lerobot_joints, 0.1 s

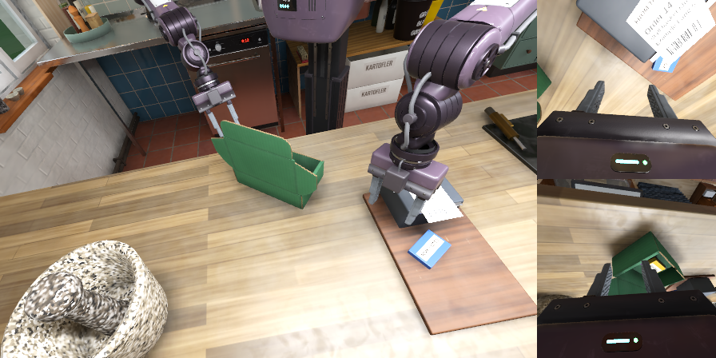R joints 93 53 -104 119 -49 -5 101, 462 -75 116, 23 45 -87, -80 60 10, 46. L joints 99 64 -105 88 -75 -2 98, 540 398 117, 18 3 -98, 27 96 8, 67. Torso joints 812. Base. Camera 874 376 566, -50 -41 -76, -51 85 -13
{"right_j1.pos": 93.3, "right_j2.pos": 52.9, "right_j3.pos": -104.2, "right_j4.pos": 118.9, "right_j5.pos": -48.7, "right_j6.pos": -4.6, "right_j7.pos": 101.3, "right_grip.pos": 42, "left_j1.pos": 99.0, "left_j2.pos": 63.8, "left_j3.pos": -104.9, "left_j4.pos": 88.3, "left_j5.pos": -74.6, "left_j6.pos": -2.0, "left_j7.pos": 98.2, "left_grip.pos": 61, "t1.pos": 811.5, "forward.pos": 0.0, "left.pos": 0.0, "turn_left.pos": 0.0}

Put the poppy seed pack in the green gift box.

{"right_j1.pos": 93.3, "right_j2.pos": 52.9, "right_j3.pos": -104.2, "right_j4.pos": 118.9, "right_j5.pos": -48.6, "right_j6.pos": -4.6, "right_j7.pos": 101.3, "right_grip.pos": 42, "left_j1.pos": 99.2, "left_j2.pos": 62.1, "left_j3.pos": -105.7, "left_j4.pos": 77.2, "left_j5.pos": -76.2, "left_j6.pos": 0.6, "left_j7.pos": 86.4, "left_grip.pos": 61, "t1.pos": 811.7, "forward.pos": 0.0, "left.pos": 0.0, "turn_left.pos": 0.0}
